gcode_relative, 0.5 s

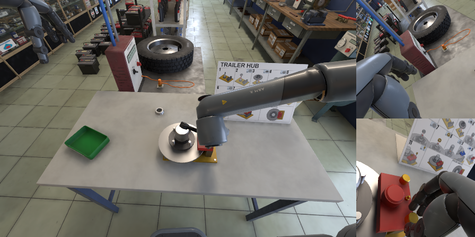R 440 -146 972, -1 2 -100, 78 -63 -2, 20, tips 17 28 123, 25 64 124, 6 65 124, -13 42 59. L 529 297 1316, 0 0 -100, -100 0 0, 96, tips 17 13 122, 29 -106 123, 6 -107 125, -18 -107 121. Head -2 49. Camera 128 -2 1480, 66 -3 -75, -4 -100 0

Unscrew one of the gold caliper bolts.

T1 G91 G1 X1.0 Y-0.3 Z-0.7 A-0.9 B0.3 C-58.4 S22.2
T1 M100 (index) 0.1 1.0 1.0
T1 M100 (middle) 0.0 1.1 -0.1
T1 M100 (ring) 0.3 -1.7 4.4
T2 G91 G1 X0.2 Y-0.4 Z0.0
